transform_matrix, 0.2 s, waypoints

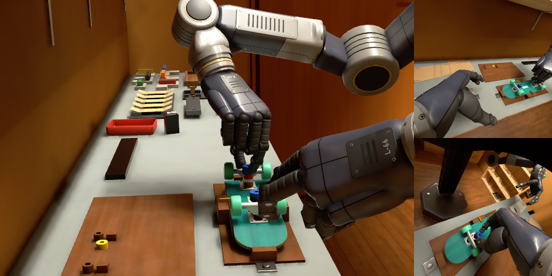R 497 -157 63, 1 0 -100, -66 75 -1, 5, tips 15 32 124, 16 59 125, 7 45 62, -10 43 56, -22 42 51. L 407 152 121, 10 -70 -70, -99 -14 0, 91, tips 15 6 124, 24 -100 125, 6 -101 125, -10 -40 66, -21 -39 59. Base. Camera 459 704 331, 11 -96 -26, -99 -11 -3
right matrix: -0.754 -0.656 0.013 0.497 -0.656 0.754 0.004 -0.157 -0.012 -0.006 -1.000 0.063; gripper: 0.005; thumb: 0.015 0.032 0.124; index: 0.016 0.059 0.125; middle: 0.007 0.045 0.062; ring: -0.010 0.043 0.056; little: -0.022 0.042 0.051
left matrix: 0.099 -0.990 0.097 0.407 -0.696 -0.139 -0.704 0.152 0.711 0.002 -0.703 0.121; gripper: 0.091; thumb: 0.015 0.006 0.124; index: 0.024 -0.100 0.125; middle: 0.006 -0.101 0.125; ring: -0.010 -0.040 0.066; little: -0.021 -0.039 0.059
base: 0.000 0.000 0.000

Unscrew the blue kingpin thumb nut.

right matrix: -0.573 -0.819 -0.005 0.496 -0.819 0.573 -0.005 -0.162 0.007 0.001 -1.000 0.062; gripper: 0.000; thumb: 0.016 0.036 0.123; index: 0.017 0.056 0.124; ring: -0.010 0.043 0.055; little: -0.021 0.042 0.051
left matrix: 0.099 -0.990 0.097 0.406 -0.696 -0.139 -0.704 0.152 0.711 0.002 -0.703 0.121; thumb: 0.015 0.007 0.124; middle: 0.006 -0.100 0.125; little: -0.021 -0.039 0.060
